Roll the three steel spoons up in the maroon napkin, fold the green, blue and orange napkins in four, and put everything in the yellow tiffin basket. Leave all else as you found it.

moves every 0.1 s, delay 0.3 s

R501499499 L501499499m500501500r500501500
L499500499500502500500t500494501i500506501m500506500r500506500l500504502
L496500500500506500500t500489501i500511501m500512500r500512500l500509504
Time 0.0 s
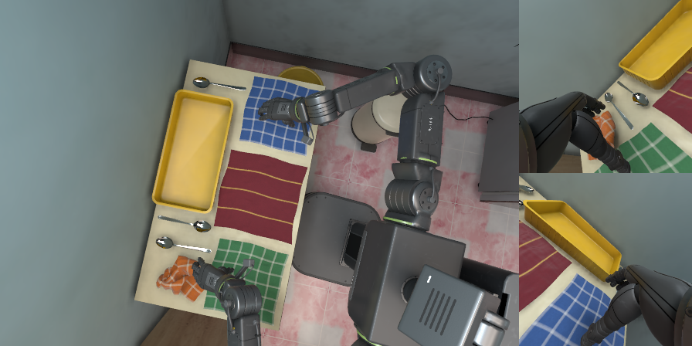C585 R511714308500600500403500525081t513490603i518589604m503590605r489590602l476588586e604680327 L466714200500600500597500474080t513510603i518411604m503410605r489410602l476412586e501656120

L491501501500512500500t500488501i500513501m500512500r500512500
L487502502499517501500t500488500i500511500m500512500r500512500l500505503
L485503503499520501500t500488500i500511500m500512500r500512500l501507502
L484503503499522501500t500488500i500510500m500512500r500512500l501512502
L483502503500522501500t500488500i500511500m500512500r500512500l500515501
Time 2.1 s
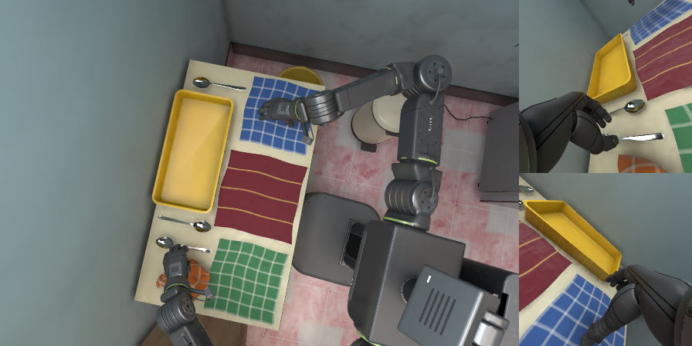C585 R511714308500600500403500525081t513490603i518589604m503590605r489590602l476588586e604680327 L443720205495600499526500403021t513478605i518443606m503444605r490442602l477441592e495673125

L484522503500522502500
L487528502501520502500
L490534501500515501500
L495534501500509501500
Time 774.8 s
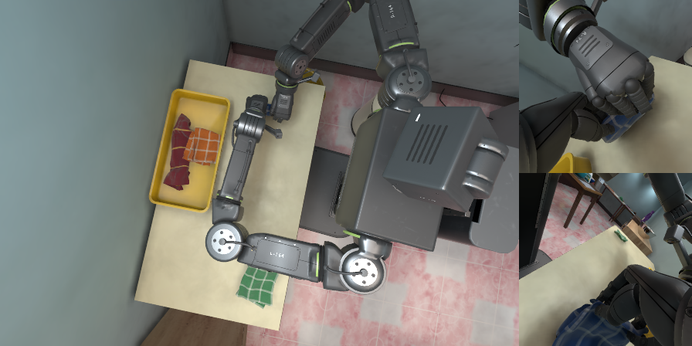C585 R517729316499600499483499402000t511527604i518539604m503539605r489539603l477540592e572670389 L499729319500600501483501401000t514462604i517449605m505454605r490457602l477456592e480678223

R500494499 L500494499
R500488499 L500488499
R500483499 L500483499
R500482498 L500482498
R500482498 L500482498
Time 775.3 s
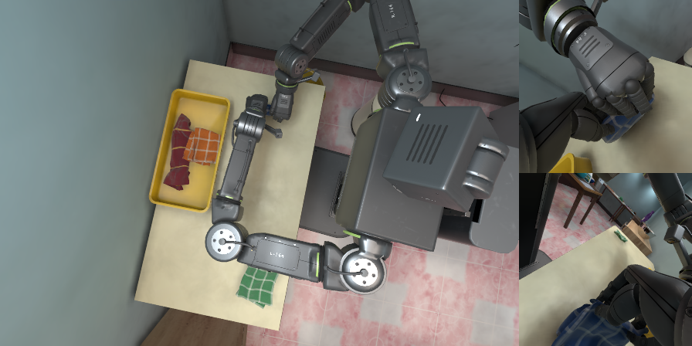C585 R517728316500600499483499402000t511527604i518539604m503539605r489539603l477540592e572670389 L499728319500600501483501401000t514462604i517449605m505454605r490457602l477456592e480678223

R500482498 L499482498
R500482498 L499482498
R500483498 L499482498
R500487499 L500487499
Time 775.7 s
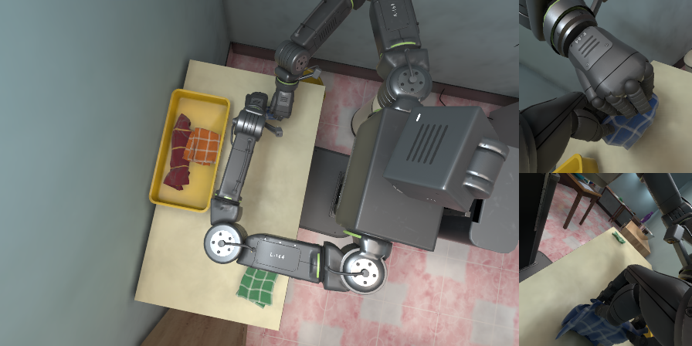C585 R517723316499600499483499402000t511527604i518539604m503539605r489539603l477540592e572669389 L499723319500600501483501401000t514462604i517449605m505454605r490457602l477456592e479675223

hold
hold
R501499499
hold
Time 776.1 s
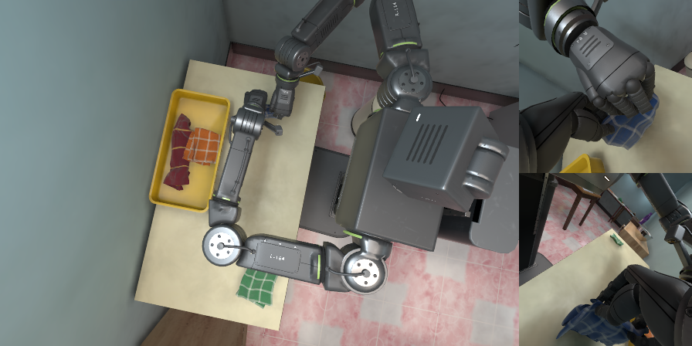C585 R517718316499600499483499402000t511527604i518539604m503539605r489539603l477540592e573667389 L498718319500600501483501401000t514462604i517449605m505454605r490457602l477456592e479672223

hold
hold
hold
hold
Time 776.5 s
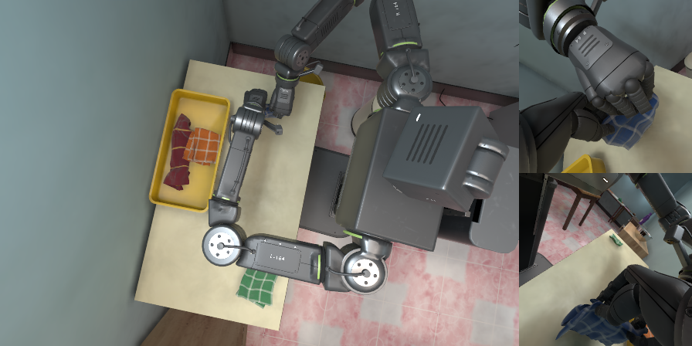C585 R517717316499600499483499402000t511527604i518539604m503539605r489539603l477540592e573667389 L498717319500600501483501401000t514462604i517449605m505454605r490457602l477456592e479672223

hold
hold
hold
hold
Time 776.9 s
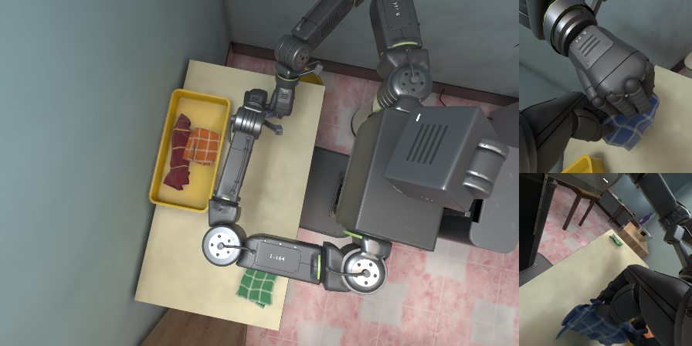C585 R517717316499600499483499402000t511527604i518539604m503539605r489539603l477540592e573667389 L498717319500600501483501401000t514462604i517449605m505454605r490457602l477456592e479672223

hold
R498495498 L499495498
R496490498 L496490498501500500500
R492483498501500500500 L492483498
R489479498e487491499 L489479498
